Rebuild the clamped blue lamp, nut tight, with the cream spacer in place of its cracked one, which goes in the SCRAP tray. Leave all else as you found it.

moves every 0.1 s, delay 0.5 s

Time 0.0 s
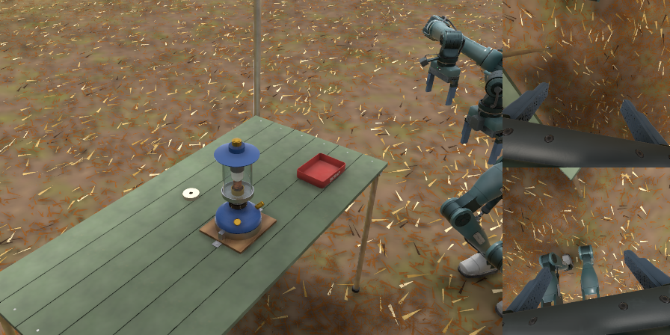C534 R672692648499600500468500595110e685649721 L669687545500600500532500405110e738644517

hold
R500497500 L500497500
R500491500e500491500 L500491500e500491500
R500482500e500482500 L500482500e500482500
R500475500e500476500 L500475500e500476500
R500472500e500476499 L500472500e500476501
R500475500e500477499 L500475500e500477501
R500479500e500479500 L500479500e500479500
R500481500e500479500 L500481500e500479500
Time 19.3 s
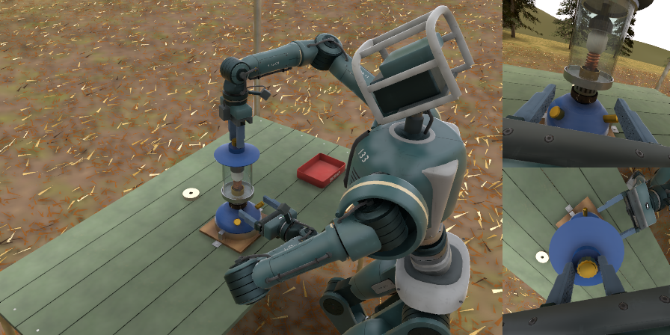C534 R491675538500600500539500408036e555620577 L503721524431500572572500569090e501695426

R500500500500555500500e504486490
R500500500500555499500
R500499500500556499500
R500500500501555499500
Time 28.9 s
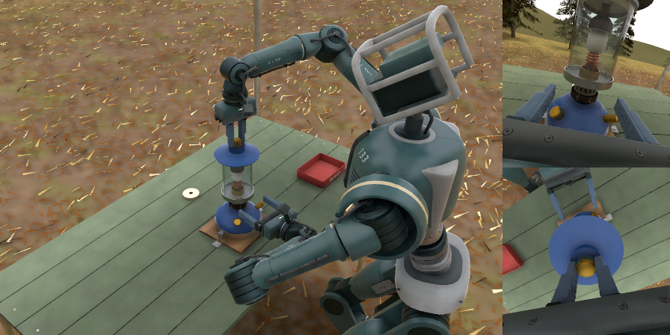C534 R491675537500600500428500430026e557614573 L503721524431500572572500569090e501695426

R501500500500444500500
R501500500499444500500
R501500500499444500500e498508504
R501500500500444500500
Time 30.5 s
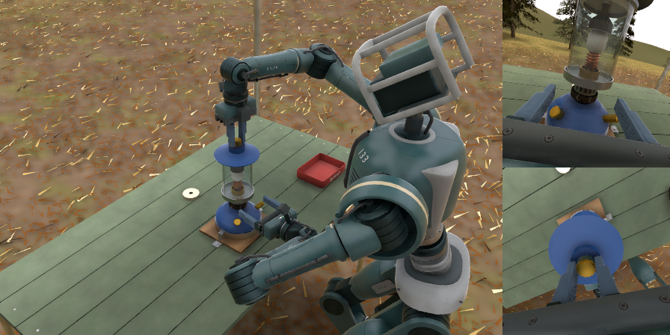C534 R491675537500600500569500572026e552630580 L503721524431500572572500569090e501695426

hold
R500500500500500500510
hold
hold
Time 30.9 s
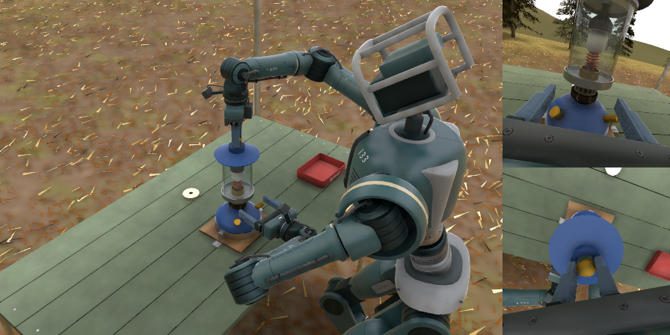C534 R491675537500600500508500600026e551632581 L503721524431500572572500569090e501695426

hold
R500500500500512500500
R500500500500533500500
R500500500500549500500
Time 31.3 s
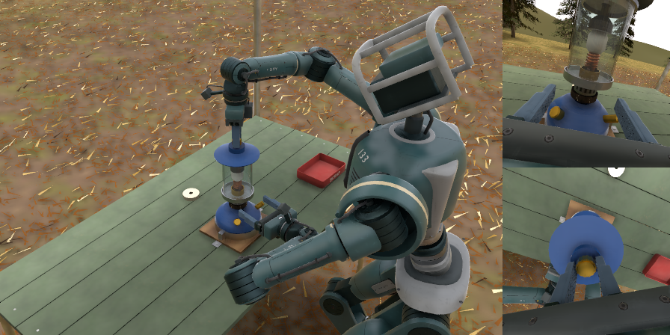C534 R491675537500600500506500600034e551632581 L503721524431500572572500569090e501695426

R500500500500554500500
R500500500500555500500e503491499
R500499500500556499500
R500500500500556499500
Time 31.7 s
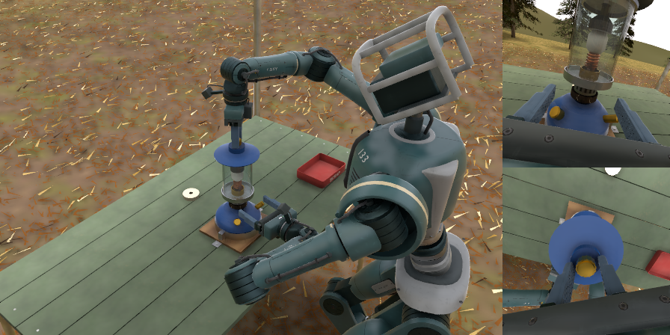C534 R491675537500600500518500598036e551632581 L503721524431500572572500569090e501695426

R500500500500556500500
R500500500500555500500
R500500501500556500500e504489497
R500500500500555500500
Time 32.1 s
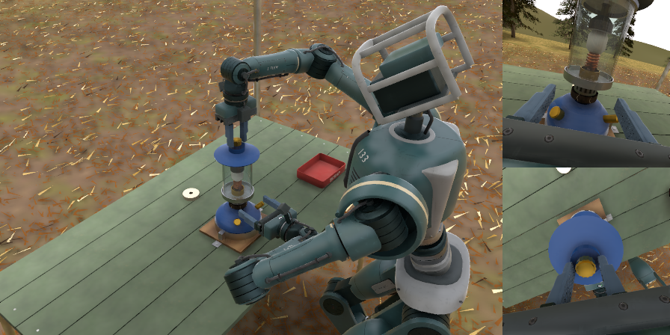C534 R491675537500600500582500558036e552629580 L503721524431500572572500569090e501695426

R500500500500555499500
R500500500500556499500
R500500501500556500500
R500499500500555500500
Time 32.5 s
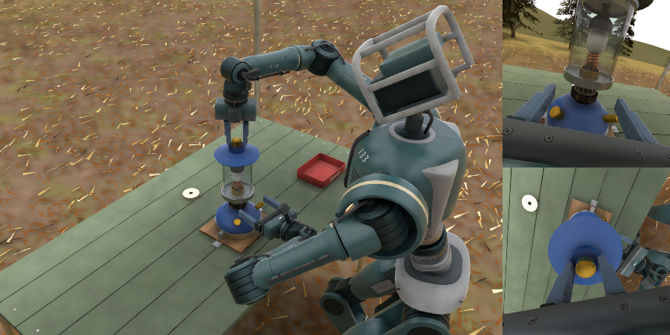C534 R491675537500600500598500482036e553626580 L503721524431500572572500569090e501695426

R500500500500556499500e504488494
R500500500500556499500
R500500500501556500500
R500500500501555500500
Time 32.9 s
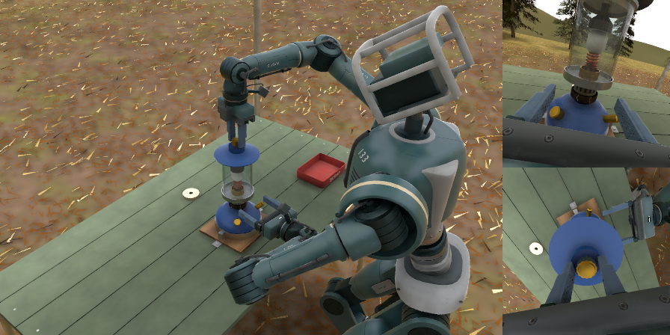C534 R491675537500600500556500417036e554622578 L503721524431500572572500569090e501695426

R500500500500555499500
R500500500500556499500
R500500500500555500500
R500500500500555500500e504487490
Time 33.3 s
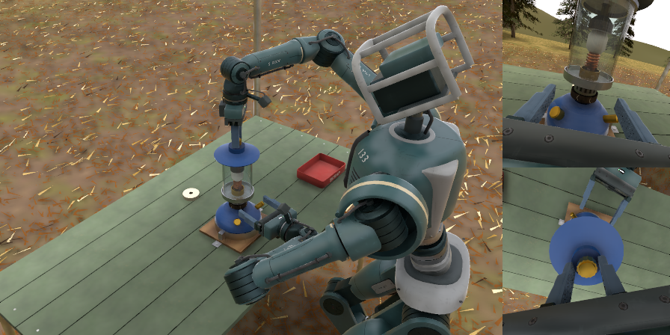C534 R491675538500600500480500402036e556618576 L503721524431500572572500569090e501695426

R500500500500556499500
R499499500500556499500
R499500500500556499500
R500500501500543500500
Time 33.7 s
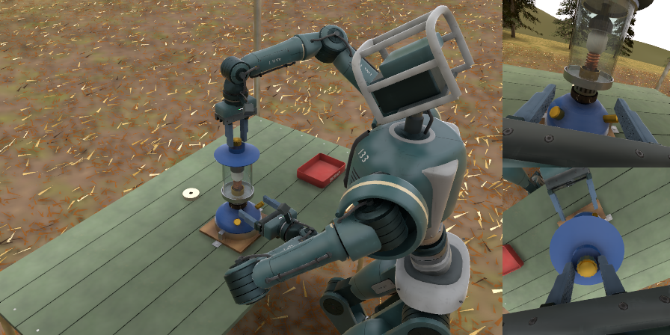C534 R491675538500600500416500446036e557614573 L503721524431500572572500569090e501695426

R500500501500522500500
R500500500500506500500
hold
R500500500500500500464
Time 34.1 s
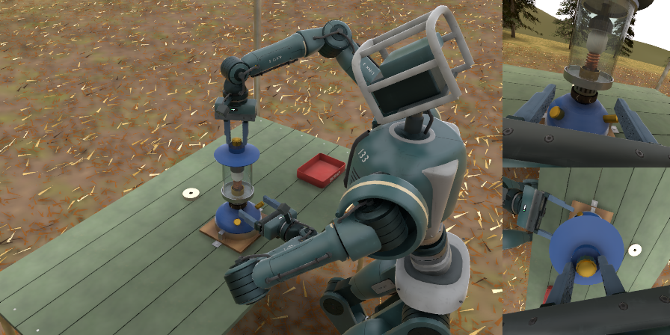C534 R491675538500600500402500522036e558609569 L503721524431500572572500569090e501695426

R500500500
hold
hold
hold
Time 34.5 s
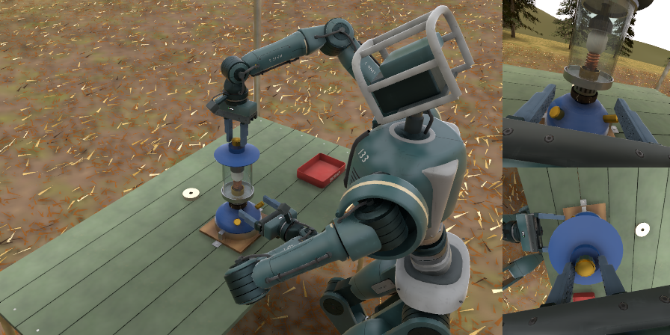C534 R491675538500600500413500550036e559607567 L503721524431500572572500569090e501695426

hold
R500500500500488500500
R500500500500467500500
R500500500500451501500
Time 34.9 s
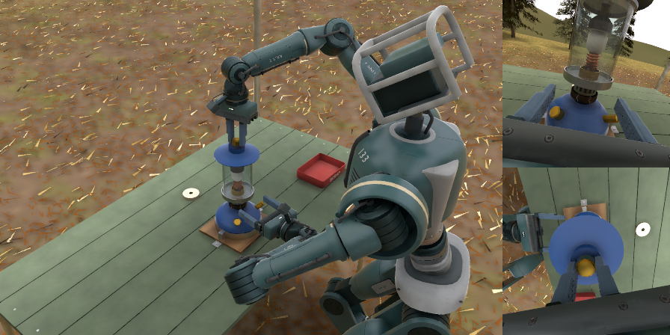C534 R491675538500600500413500550027e559607567 L503721524431500572572500569090e501695426

R500500500500445501500e497510509
R500500500500444501500
R500500500500445501500
R500500500500444501500
R500500500499444501500
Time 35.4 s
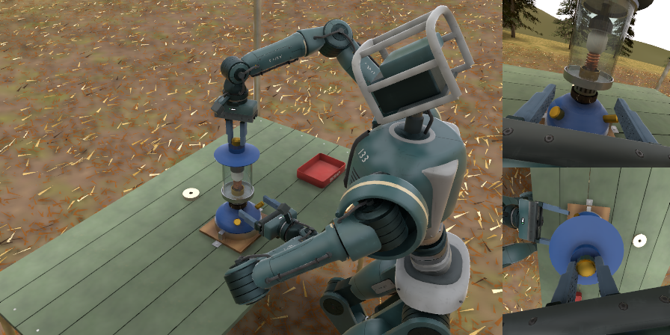C534 R491675538500600500402500522027e559608568 L503721524431500572572500569090e501695426

R500500500499444501500e497509508
R501500500499445501500
R501500500499445501500
R501500500499444500500
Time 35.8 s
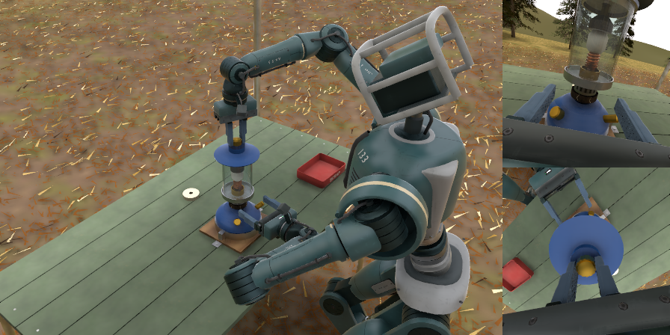C534 R491675538500600500416500446027e557613572 L503721524431500572572500569090e501695426

R501500500499444500500
R501500500499445500500e498508504
R501500500499445500500
R501500501499444500500
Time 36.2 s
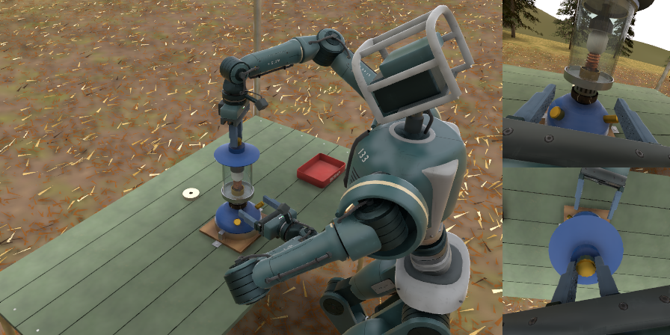C534 R490675537500600500480500402027e555617575 L503721524431500572572500569090e501695426

R501500501499444500500
R501500501500445500500
R501500501500445500500e498507502
R501500501500444500500
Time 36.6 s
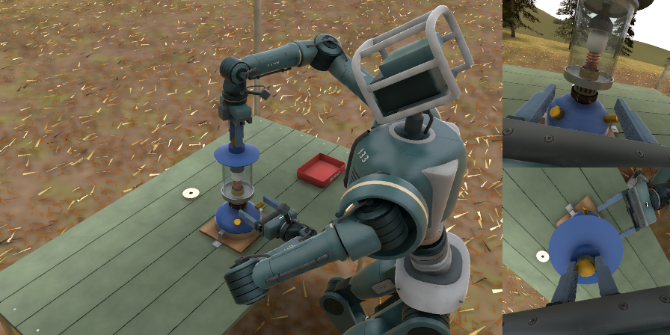C534 R490675537500600500556500417027e554621577 L503721524431500572572500569090e501695426

R500500501500444501500
R500500501499444501500
R500500501499444501500e498505502
R500500501500445501500
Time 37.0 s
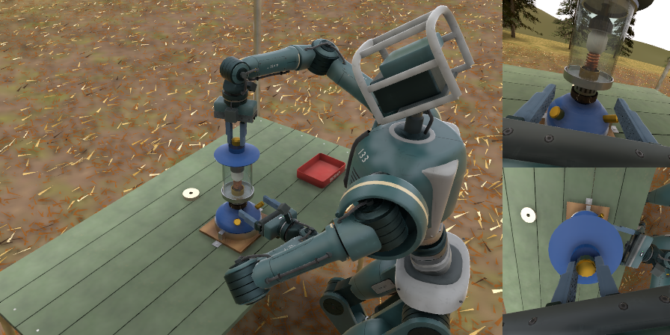C534 R491675537500600500598500482027e553626579 L503721524431500572572500569090e501695426

R500500501500445501500
R499500501499444501500
R499500501499456500500
R499500500499478500500
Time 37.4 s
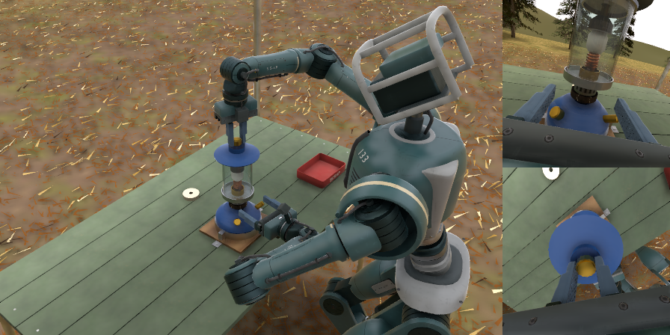C534 R491675537500600500582500558027e552629580 L503721524431500572572500569090e501695426

R499500500500494500500
hold
hold
R499500500500501501510
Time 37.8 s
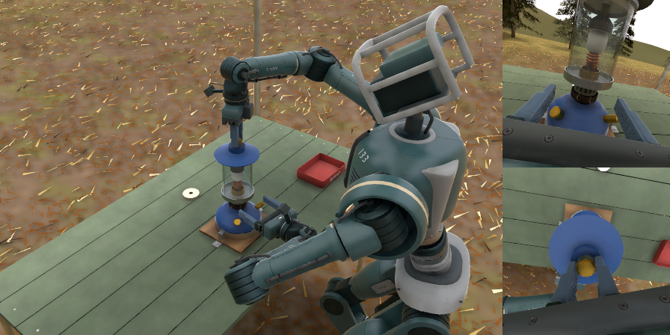C534 R491675537500600500517500599027e551632580 L503721524431500572572500569090e501695426

R499500500500501501509
hold
hold
R500500500500512500500
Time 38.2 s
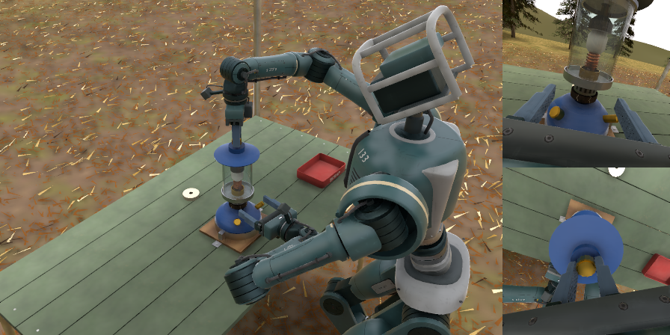C534 R491675537501600500506500600027e550632580 L503721524431500572572500569090e501695426

R500500500500533499500
R500500500500549499500e503492499
R500500499500554500500
R500500500500555500500
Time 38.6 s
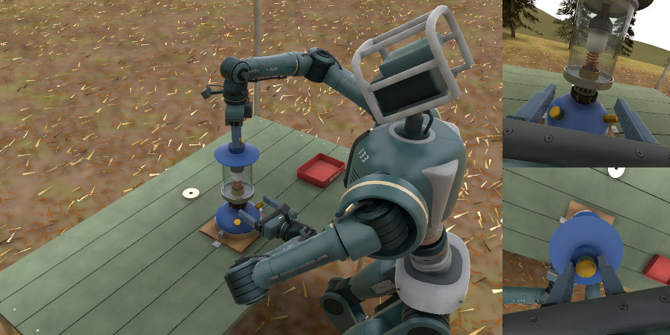C534 R491675537500600500507500600036e551632581 L503721524431500572572500569090e501695426

R500500500500556500500
R500500501500556499500
R501500500500556500500e504490498
R500500500500555500500
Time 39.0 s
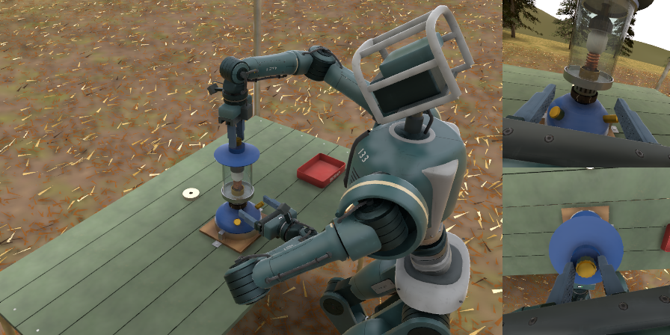C534 R491675537500600500553500585036e551631580 L503721524431500572572500569090e501695426

R500500500500555500500
R500500500500556499500
R500500500500556499500
R500499500500556500500e504489496
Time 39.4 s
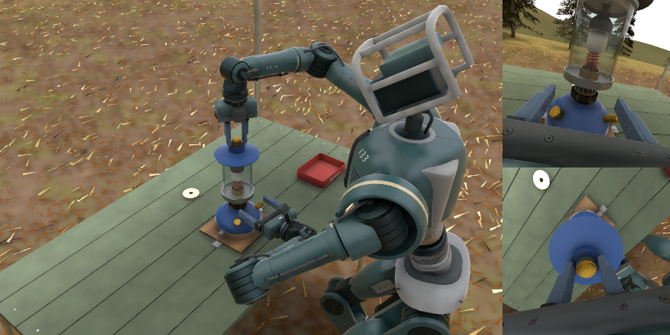C534 R491675537500600500598500521036e552628580 L503721524431500572572500569090e501695426

R500500500500555500500
R500500500500555499500
R500500500500555499500
R500500500501556500500
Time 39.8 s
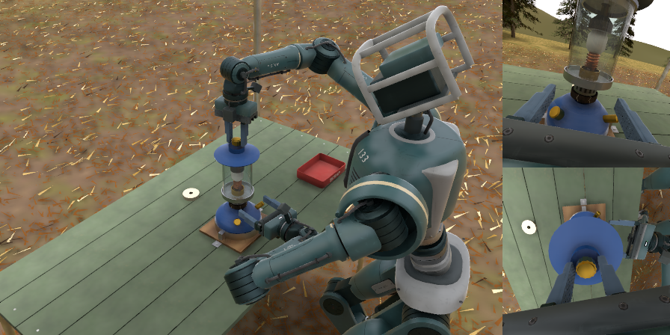C534 R491675537500600500584500445036e553625579 L503721524431500572572500569090e501695426

R500500500501556500500e504487494
R500500500500555499500
R500500501500555499500
R500500501500556500500
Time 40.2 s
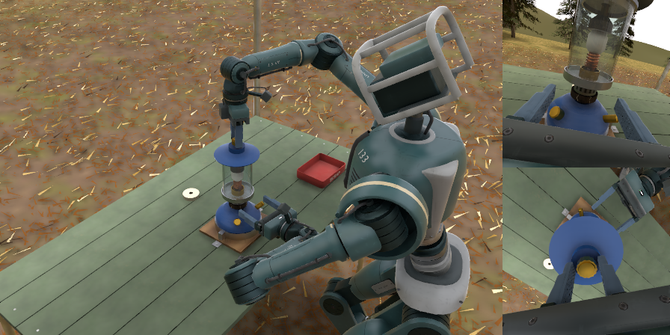C534 R491675537500600499520499402036e555621577 L503721524431500572572500569090e501695426

R500500500500556500500
R500500499500555499500e504487489
R500500500500555499500
R500499500500555500500
